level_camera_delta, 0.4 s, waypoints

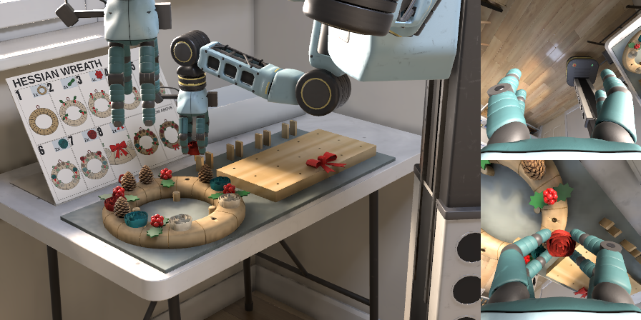R -109 633 1661, 0 100 1, 7 -1 100, 25, tips 20 -21 129, 19 21 130, -19 20 130, -19 -21 130. L -137 312 985, 0 100 0, -5 0 100, 112, tips 19 66 131, 19 -66 131, -19 -66 131, -19 66 131. Base. Camera 754, 0 37 93, 100 1 0

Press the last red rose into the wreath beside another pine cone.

R486502486498499500485t498515495i501472487m501472487r501529487 L500500501 B500500500
